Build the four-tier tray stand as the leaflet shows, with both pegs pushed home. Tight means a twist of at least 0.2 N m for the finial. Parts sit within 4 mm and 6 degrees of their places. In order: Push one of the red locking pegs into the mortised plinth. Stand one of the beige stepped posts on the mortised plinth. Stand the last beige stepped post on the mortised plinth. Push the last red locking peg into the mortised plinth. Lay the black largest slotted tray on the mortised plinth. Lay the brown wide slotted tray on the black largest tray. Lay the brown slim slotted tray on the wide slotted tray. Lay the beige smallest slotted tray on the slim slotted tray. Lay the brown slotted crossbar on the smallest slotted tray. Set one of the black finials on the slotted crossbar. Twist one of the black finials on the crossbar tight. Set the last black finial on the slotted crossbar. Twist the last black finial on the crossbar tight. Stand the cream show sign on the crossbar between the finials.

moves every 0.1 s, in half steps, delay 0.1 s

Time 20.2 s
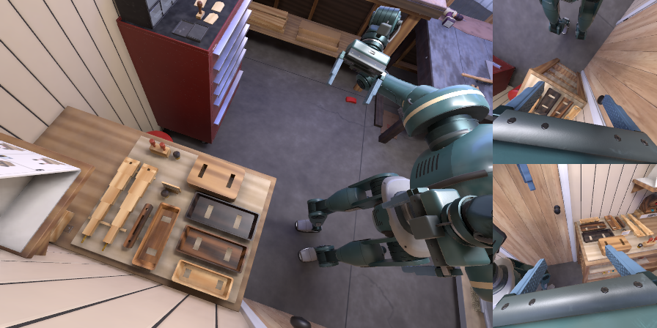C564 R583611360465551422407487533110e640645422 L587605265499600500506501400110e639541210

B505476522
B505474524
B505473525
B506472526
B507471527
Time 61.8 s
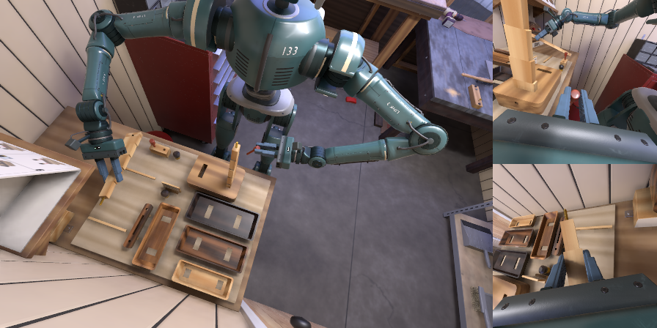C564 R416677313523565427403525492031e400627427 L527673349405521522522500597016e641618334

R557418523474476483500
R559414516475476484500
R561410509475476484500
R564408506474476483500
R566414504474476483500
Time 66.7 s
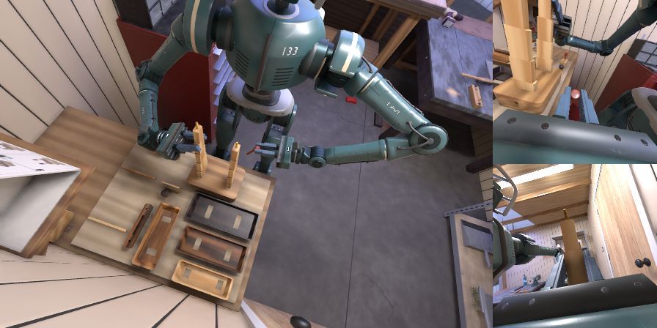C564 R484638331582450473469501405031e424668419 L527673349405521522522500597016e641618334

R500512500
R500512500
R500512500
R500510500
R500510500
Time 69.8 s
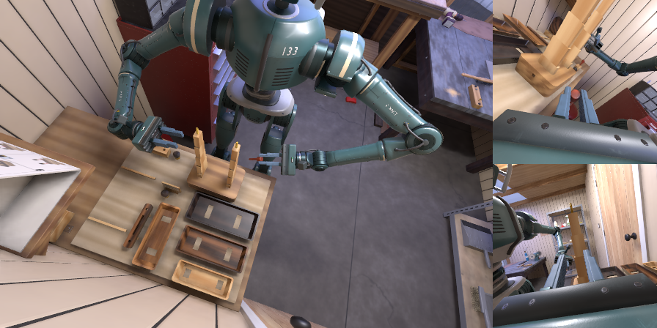C564 R465652339594479472471500404032e412653429 L531679339401515503496456590016e644623338

R451540525511496537500 L516510475532482501500e511508518
R449540525511496537500 L516510475532480501500
R449538525511498537500 L516510475532480501500
R449538525510498535500 L516510475531482499500
R451538525510496535500 L514510477531482499500
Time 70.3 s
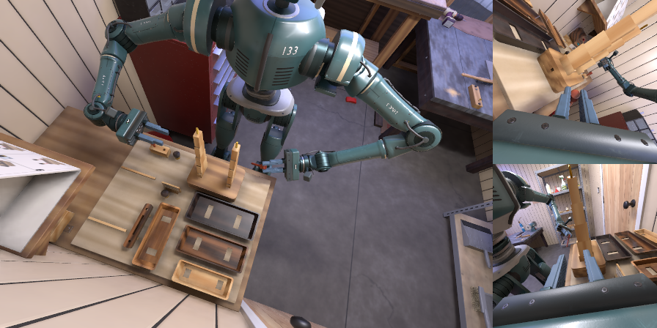C564 R450664347595518475475500403032e404636434 L536682332402515489481429567016e647624342

R451538525511496537500 L514510477534480501500
R451538525510496535500 L512510478534480501500
R453534524509496533500 L510510478531482499500
R458530520508498529500 L508510479531482499500
R465526516507498525500 L508510479532480501500
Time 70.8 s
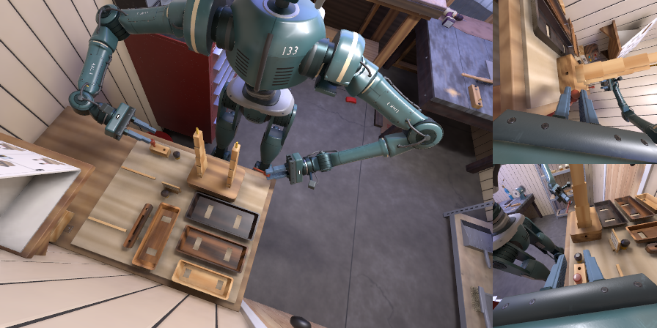C564 R438673353586547481478501402032e402629435 L539685326404520478473413542016e648624343

R473520514506498519500 L507512481532480501500
R480512510504498513500 L503512480532482501500
R489508505502500508500 L501512481532482501500
L501512483533482499500
L499512484533482499500
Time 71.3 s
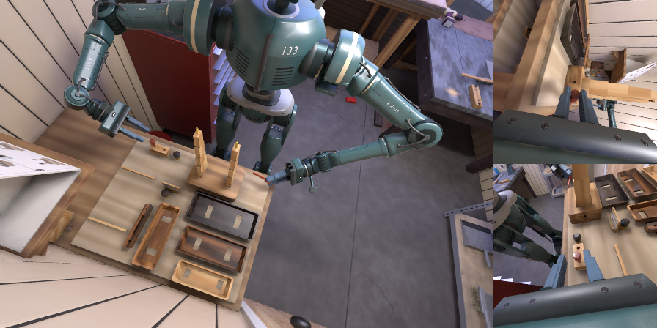C564 R431678356578561484479502402032e401625436 L540688321409527469470405508016e648625344

L496512485532482501500
L493512483532480501500
L493514483531482499500e487502483
L491514484534482501500e486498479
L491512482534482501500
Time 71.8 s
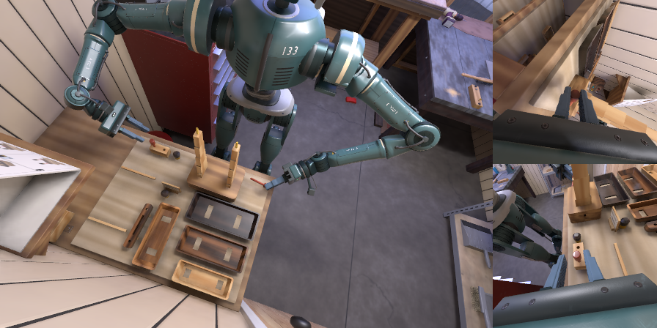C564 R431678356578561484479502402032e401625436 L539691316415537463471408474016e646626342

L491512484531482499500
L491512484529482500500
L492510486525484501500
L492510488521488500500
L495508491516490499500
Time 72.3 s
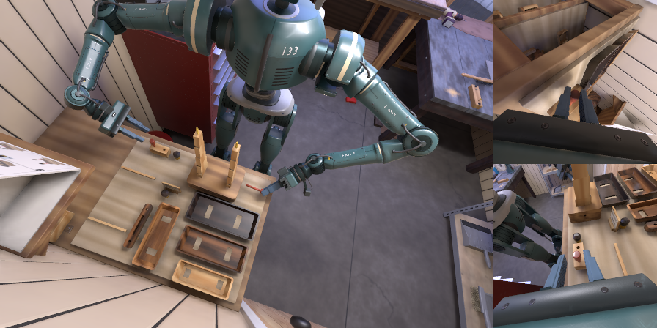C564 R431678356578561484479502402032e401625436 L536694312420547462479419445016e642625336

L498504492513494501500
L497502497506496500500
L498500499502498499500
L500500500
hold
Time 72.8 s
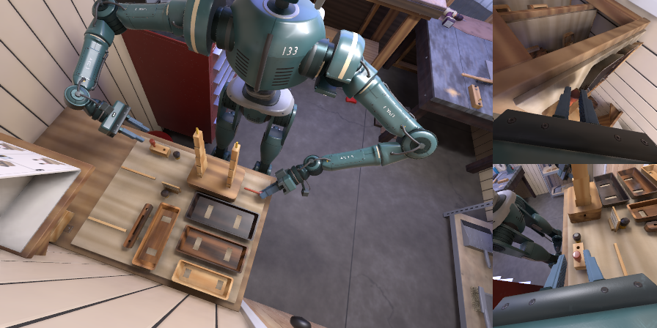C564 R431678356578561484479502402032e401625436 L535695310422550462482425436016e640625334

hold
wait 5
R504506499
R508512498501500502500
R512520497499500502500
R513524496
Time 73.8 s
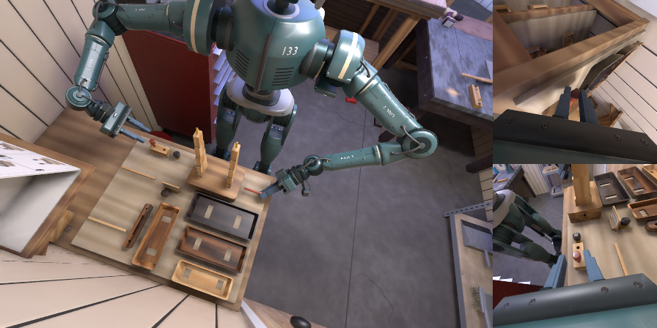C564 R432679356577561484479502402032e401626436 L536695310422550462482425436016e640625334

R515526496
R515522496
R513518496
R510514499
hold
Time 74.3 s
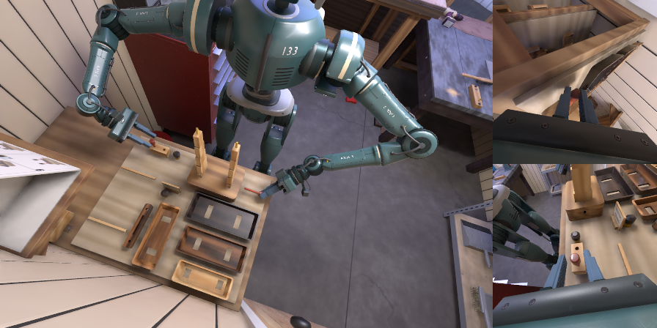C564 R436685355577562484479501402032e402630435 L536695310422550462482425436016e640625334

R502502499
hold
R500500500500500500468
hold
hold
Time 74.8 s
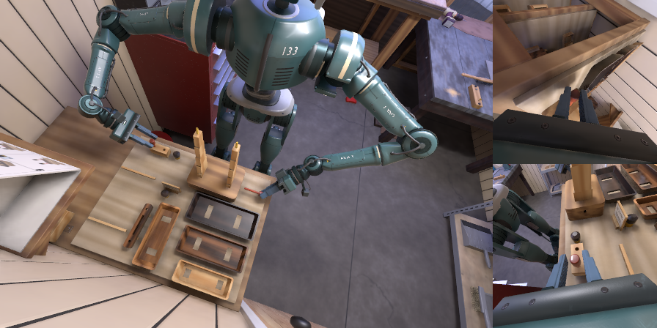C564 R436686355577562484479501402024e402630435 L536695310422550462482425436016e640625334

hold
hold
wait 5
R500496500
R500488500
R500476500
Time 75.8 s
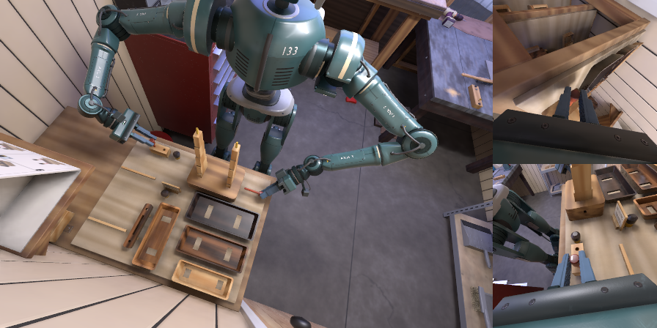C564 R436686355577562484479501402017e402630435 L536695310422550462482425436016e640625334

R500466500
R500460500
R500460500
R500466500
R500474500
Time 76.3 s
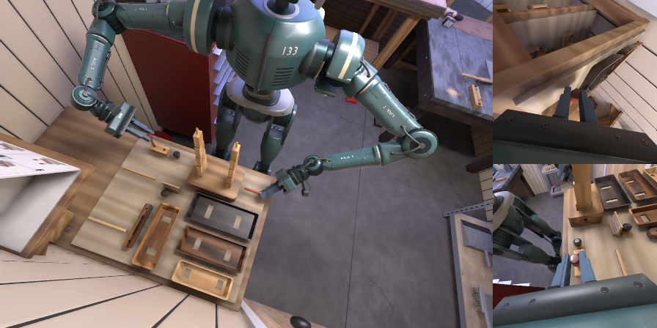C564 R436676355577562484479501402017e401625436 L536695310422550462482425436016e640625334

R500484500
R500492500
hold
hold
hold
R501500498504506499500
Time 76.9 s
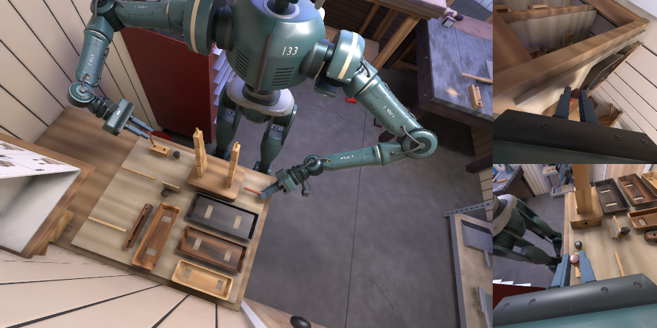C564 R436673355577562484479501402017e401623437 L536695310422550462482425436016e640625334

R503500497510510497500
R505498494515516494500
R506498492521522492500
R508500491522524491500
R508500491524526489500
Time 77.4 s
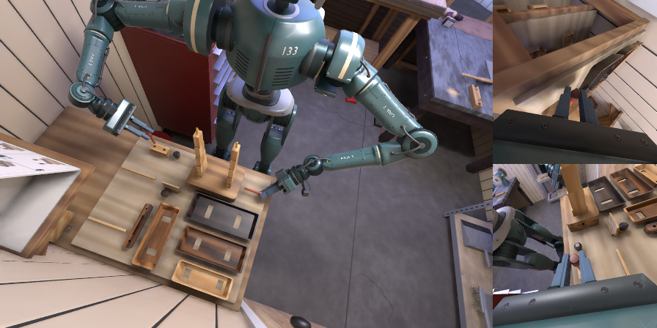C564 R437673354577561481468513406017e401623437 L536695310422550462482425436016e640625334

R507498490524528489500
R505500490524528491500
R505502490526528490500
R505502490526528488500
R507502490524526489500
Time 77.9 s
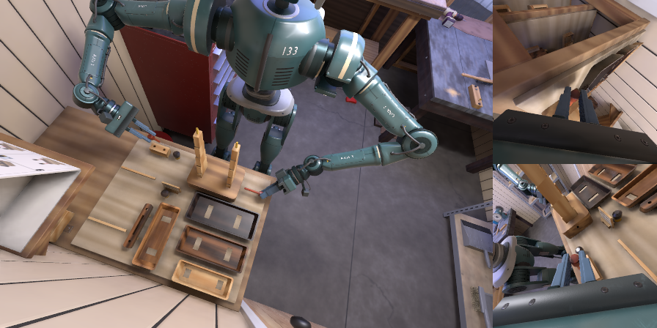C564 R439673351578558476448537423017e401622437 L536695310422550462482425436016e640625334

R506504492524526489500
R506504492524526491500
R505506490526528490500
R505508490526528490500
R505508490524526489500
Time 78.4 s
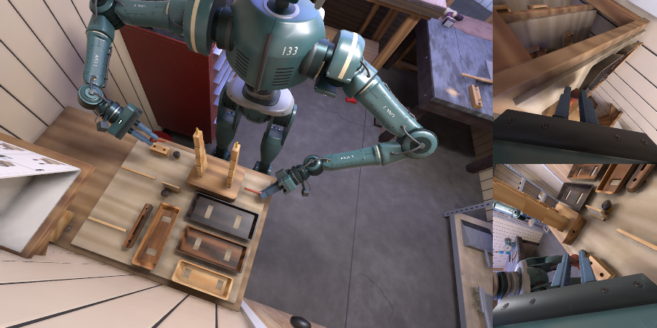C564 R441674349576557470436559450017e401622437 L536695310422550462482425436016e640625334

R505508490524528489500
R505510490524528491500
R506512492526526490500
R507512490526526488500
R507514488526528488500
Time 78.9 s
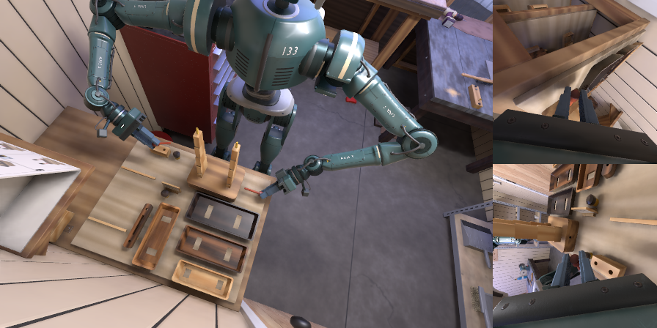C564 R442677346574558465434573483017e401622437 L536695310422550462482425436016e640625334

R509516489524528491500
R509516489524528491500
R509516489526526490500
R509516487526526490500
R511516487524528491500
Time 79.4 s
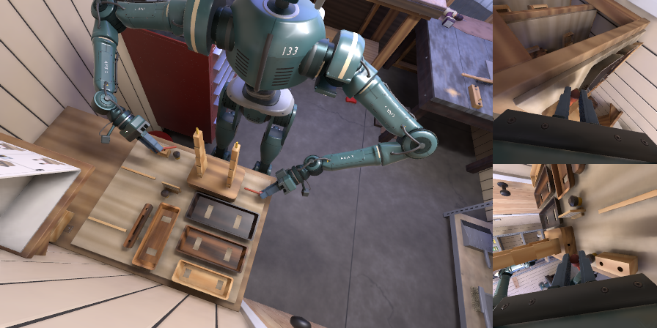C564 R445681343570560461442579518017e401625436 L536695310422550462482425436016e640625334

R511518488526528488500
R512516490526526488500
R510518491526526490500
R511518488524528491500
R512518490524528491500
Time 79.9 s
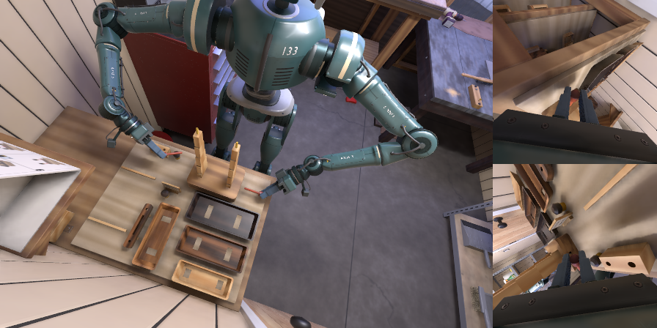C564 R448686340565564459460575552017e401629433 L536695310422550462482425436016e640625334

R510516493526528490500
R509516495526528490500
R509516495526528490500
R507516496526528490500
R508516500526528490500
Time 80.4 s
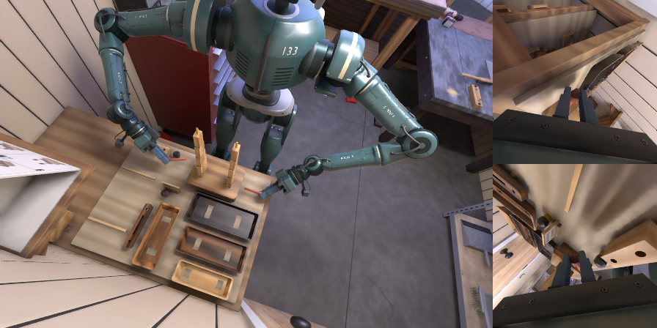C564 R451690338560568458480563575017e402631431 L536695310422550462482425436016e640625334

R506514500524526491500
R505514503526526488500
R506514505526528488500
R504514505524528491500
R504512505524526491500
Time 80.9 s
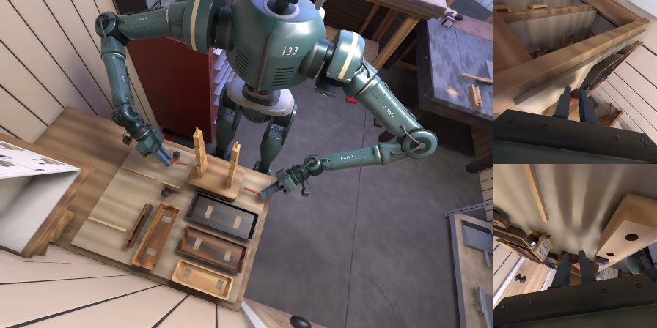C564 R452694339557572461507543590017e402632429 L536695310422550462482425436016e640625334

R504510507522524491500
R502510508519520494500
R502508506515516496500
R501506504511512495500
R501504502507508496500
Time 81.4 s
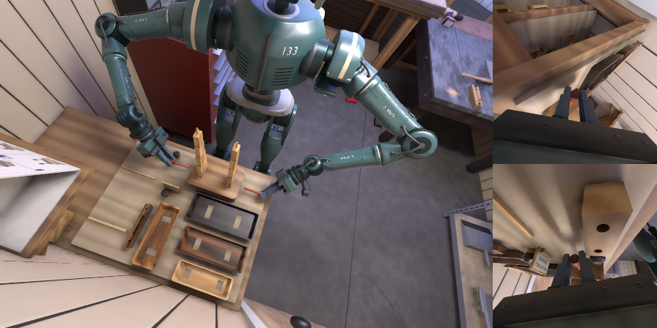C564 R453697340554576464528524593017e402633428 L536695310422550462482425436016e640625334

hold
hold
hold
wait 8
L498500501
R502500501
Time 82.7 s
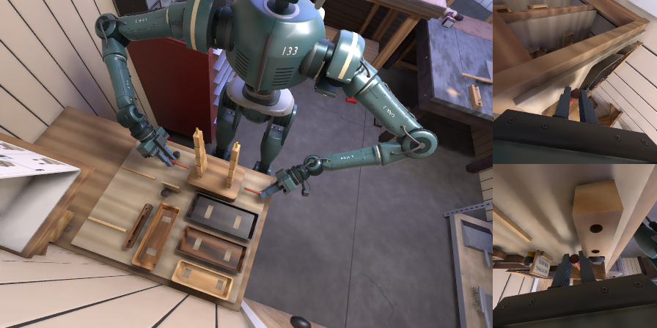C564 R453697341554576464532521592017e402633428 L536695310422550462482425436016e640625334

R506500500 L494498502500502500500
R508500500 L492498502
R510498497 L491498505499502498500
R512498497 L491500505
R512500497 L490500503
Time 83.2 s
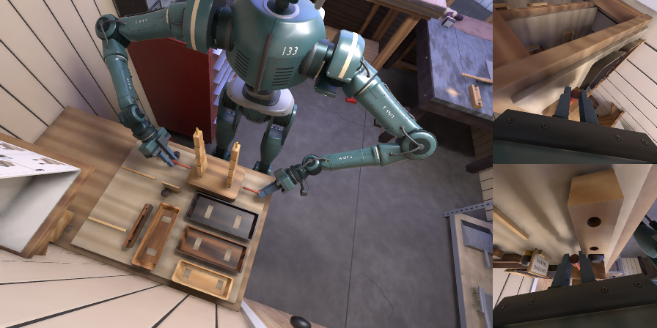C564 R455697340554576464532521592017e402633428 L534695311422551463481425437016e639625333

R512500497 L490500503
R510500497500498500500 L490500503
R510500497 L488500503
R511500495 L489500505
R512500497 L489500505
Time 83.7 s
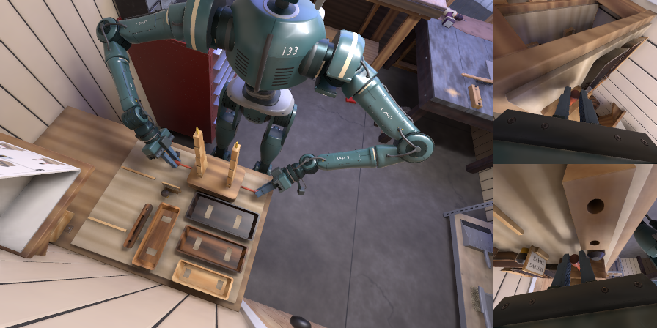C564 R458697339554576465531521593017e403635427 L531695312422551463481425437016e636625331

R512500497 L490500503
R512500497 L490500503
R512500497 L488500503e488498489
R509500495 L488500503e486498487
R511500495e499500490 L490500503
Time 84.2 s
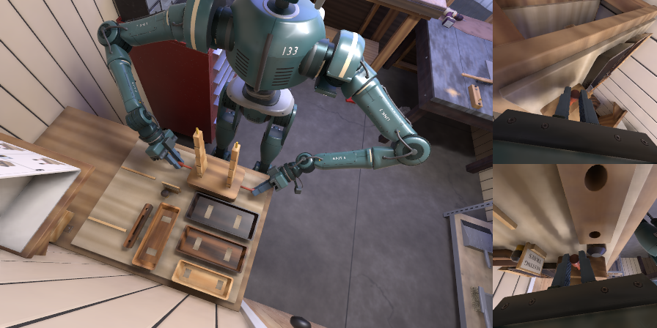C564 R461697338554576465531521593017e403637425 L528695313422551463481425437016e634626329

R512500497 L490500503
R512500497 L488498503
R510500497 L490498503
R510500497 L490500503
R512500497 L488500503
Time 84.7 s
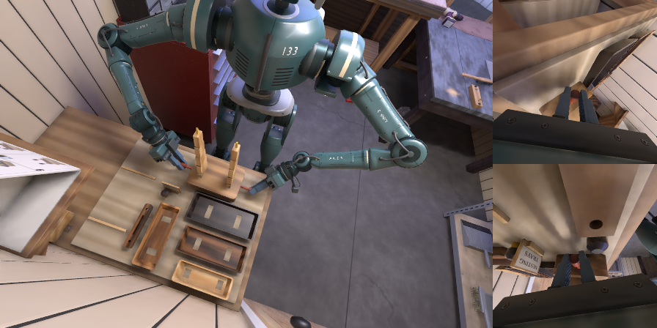C564 R464697337554576465531521593017e403637423 L525695314422551463481425437016e631626326

R512500497 L488500503
R512500497 L488500503
R512500497 L488500503
R509500495 L491500505
R509500495 L491500505
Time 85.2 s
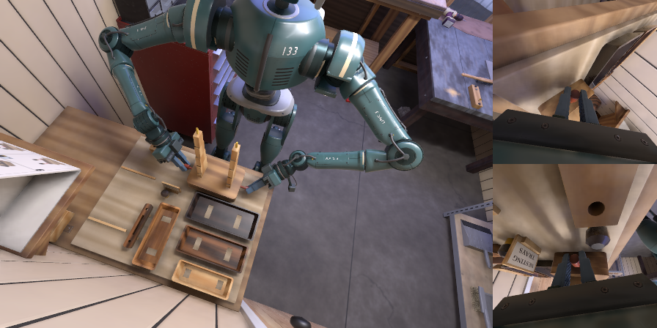C564 R467697336555576465531521593017e404639421 L522695315422551463481425437016e628627325

R512500497 L490500503
R512500497 L488500503
R510500497 L488500503
R510500497 L490500503
R510500497 L490500503
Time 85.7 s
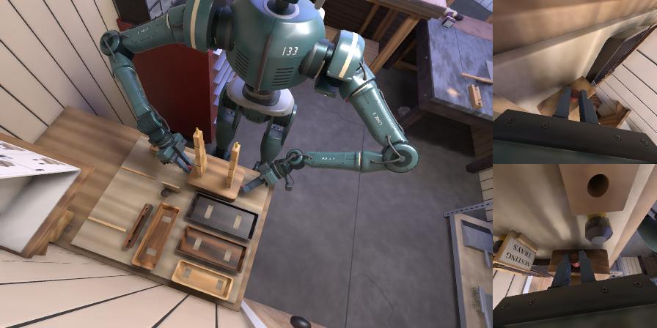C564 R470697336555576465531521593017e405641419 L519695316422551463481425437016e625628323

R510500497 L491500505
R508500498 L490500503
L492500502500502500500
L492500502
L490500503
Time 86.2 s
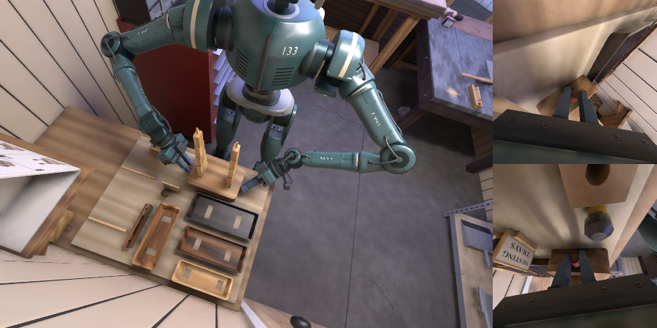C564 R471697335554576465531521593017e405641419 L518695316422551463480425437016e624628322

R500500500500500500500 L500500500500500500500
hold
hold
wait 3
R500500500500500500512 L500500500500500500513
hold
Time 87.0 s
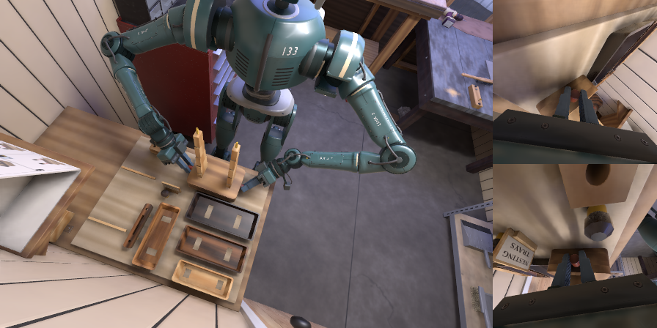C564 R471697335554576465531521593017e405641419 L518695316422551463480425437016e624628322

hold
hold
hold
R496494501 L505496503
R491488505 L512490505
R486480508 L521484508498502501500
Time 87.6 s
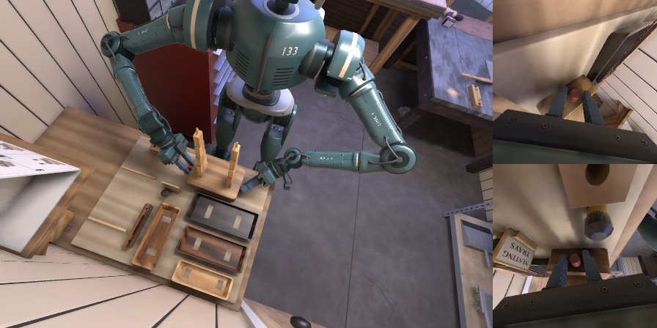C564 R471697335554576465531521593029e405641419 L518695317422551463480425437029e624628322

R482474509498496501490 L526482509
R483470505495492504500 L529476506494506500500
R483468499492486509500 L531470499489510497500
R488470489489480512500 L530466489482516497500e544474531
R493476481487474512500 L528466482478520496500e543476533
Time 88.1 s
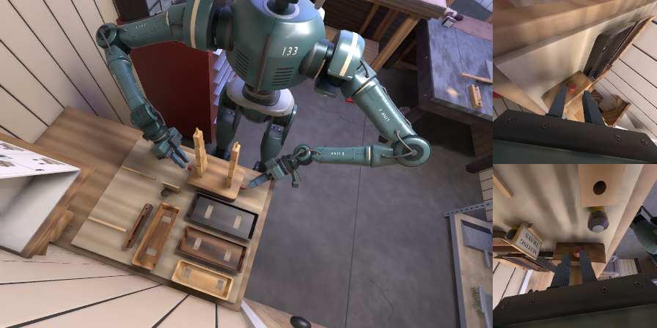C564 R466690337554577465525525594019e403636422 L525689318421550464477422442029e633623327

R497480476485470513500 L527464478476524495500
R502484472484470515500 L526462476473524493500
R508486471482472516500 L526464476473524493500
R514488469482470516500 L526464476473524493500
R515490465484470515500 L528462475474524495500
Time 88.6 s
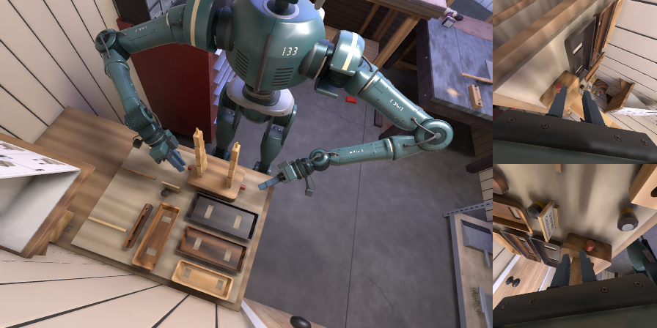C564 R466684330553579467496541591019e404638415 L533679312417547470462413468029e643615336

R514492461484470515500 L528462475474524495500
R512494457484470517500 L528462473473524493500
R514492454484470517500 L528462473473524493500
R511494453484470515500 L528464475474524495500
R507496452482470516500 L528464475474524495500
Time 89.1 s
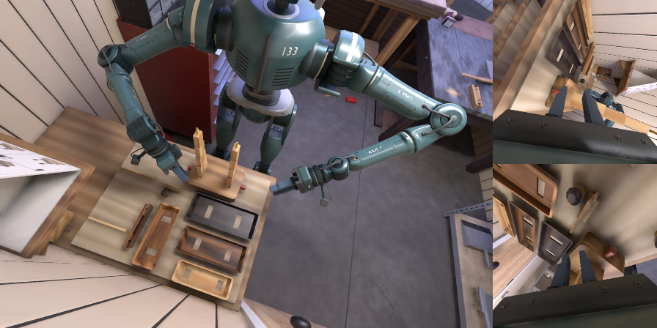C564 R470682318549581470461552576019e408642399 L541668305413545479453412504029e651610346

R503500453484472515500 L528462475473524493500
R500502456484472515500 L528462475473524493500
R500508463484470517500 L530462475473524493500
R499516469484470517500 L528462475474524495500
R499520475484472515500 L526464476476522495500
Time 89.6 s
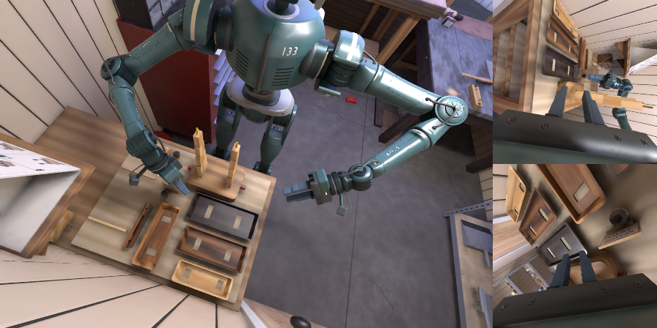C564 R471683306546584470435554553019e413643389 L550657298412546487452420536029e654610351

R499524482485472515500 L525468478477520494500
R501524489487476512500 L520474482482516497500
R501524496488482510500 L515482487487512498500
R501520498492486509500 L508490493491508498500
R501514498495490506500
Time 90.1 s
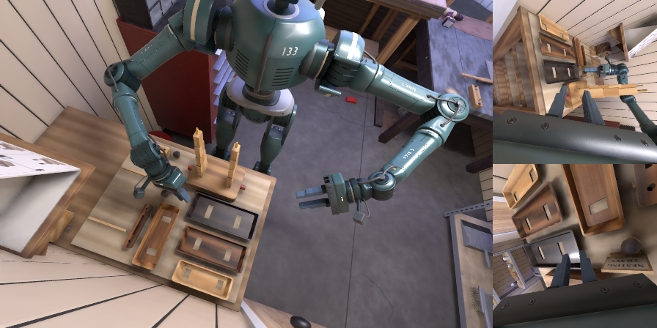C564 R471689303543585469420552531019e415644387 L555651294413548492456429556029e654609351

hold
L500500500
R501500502500500500500
hold
hold
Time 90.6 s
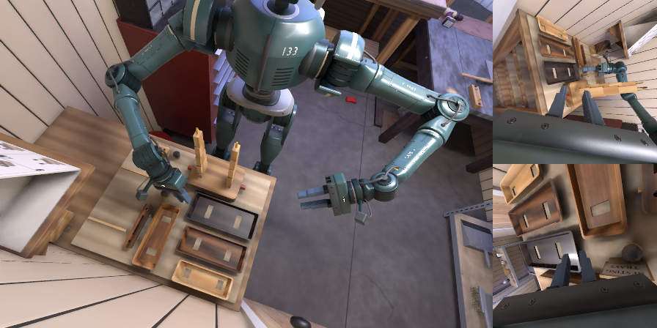C564 R471691303542585469418550526019e415644387 L556650294413548492457430558029e654609351

R502506499
R506510498
R510516497
R510518497
R512522497
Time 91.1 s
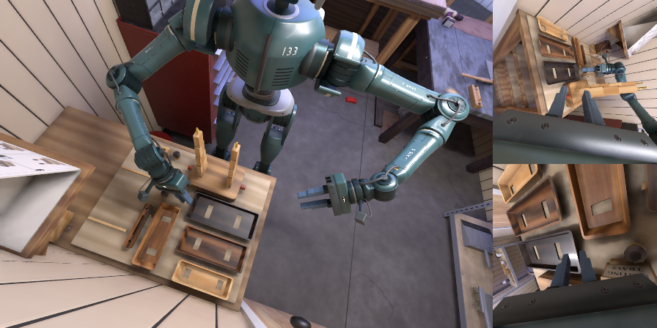C564 R472693302542585469418550526019e416645387 L556650293413548492457430558029e654609351

R513524496
R513522496
R510520497
R507516496
R505512496
